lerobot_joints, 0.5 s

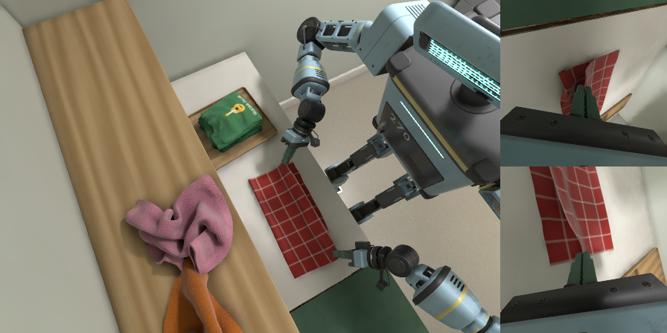R joints 35 58 -53 135 -163 53 -25, 383 -175 66, 57 38 -72, 78 0 62, 2. L joints 76 67 -98 134 -163 45 164, 381 197 65, 51 -37 -77, 77 -19 61, 2. Torso joints 452. Base. Camera 670 116 1044, -15 -31 -94, -91 42 0
{"right_j1.pos": 34.6, "right_j2.pos": 58.1, "right_j3.pos": -53.4, "right_j4.pos": 134.7, "right_j5.pos": -162.9, "right_j6.pos": 52.9, "right_j7.pos": -25.2, "right_grip.pos": 2, "left_j1.pos": 76.3, "left_j2.pos": 66.8, "left_j3.pos": -98.0, "left_j4.pos": 134.3, "left_j5.pos": -163.0, "left_j6.pos": 45.3, "left_j7.pos": 164.2, "left_grip.pos": 2, "t1.pos": 451.6, "forward.pos": 0.0, "left.pos": 0.0, "turn_left.pos": 0.0}

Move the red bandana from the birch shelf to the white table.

{"right_j1.pos": 13.0, "right_j2.pos": 46.3, "right_j3.pos": -32.0, "right_j4.pos": 134.0, "right_j5.pos": -163.9, "right_j6.pos": 54.1, "right_j7.pos": -43.3, "right_grip.pos": 0, "left_j1.pos": 39.9, "left_j2.pos": 64.3, "left_j3.pos": -61.7, "left_j4.pos": 133.8, "left_j5.pos": -162.7, "left_j6.pos": 47.7, "left_j7.pos": 148.1, "left_grip.pos": 0, "t1.pos": 451.5, "forward.pos": 0.0, "left.pos": 0.1, "turn_left.pos": 0.0}
